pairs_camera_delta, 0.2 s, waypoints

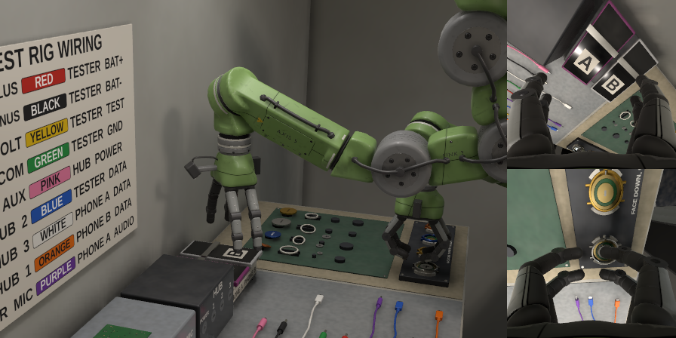R 323 178 1428, -2 96 29, 94 11 -32, 22, tips 18 -19 131, 18 19 131, -18 19 131, -18 -19 131. L -38 111 1304, -2 96 29, -37 -28 89, 126, tips 18 74 147, 18 -74 147, -18 -74 147, -18 74 147. Base. Camera 1412, 2 -96 -29

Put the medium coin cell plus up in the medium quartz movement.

R: position x=-52 y=-24 z=+54 rotation rx=+0.3 ry=-18.8 rz=-5.8 thumb thumb_x=+0 thumb_y=+0 thumb_z=+0 index index_x=+0 index_y=+0 index_z=+0 middle middle_x=+0 middle_y=+0 middle_z=+0 ring ring_x=+0 ring_y=+0 ring_z=+0 | L: position x=-1 y=+0 z=+0 rotation rx=-0.5 ry=+0.6 rz=-0.1 | base forward=+0 left=+0 turn_left=+0.0
